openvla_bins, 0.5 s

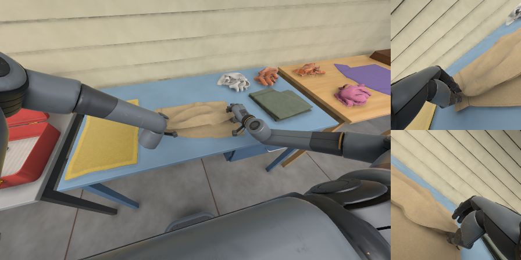R 197 -83 733, -13 9 99, -21 -98 6, 35, tips 17 21 124, 26 72 124, 6 73 125, -15 72 121. L -190 -17 695, -9 29 95, 24 94 -26, 0, tips 17 -41 124, 24 -57 126, 6 -58 126, -13 -49 121. Base. Head -14 52. Camera 1391, 0 -62 -78

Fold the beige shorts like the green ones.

129 130 124 122 129 127 92 128 128 128 128 128 128 128 128 128 128 128 128 128 128 128 128 128 128 0 128 128 128 128 128 128 128 128 128 128 128 128 128 128 128 128 128
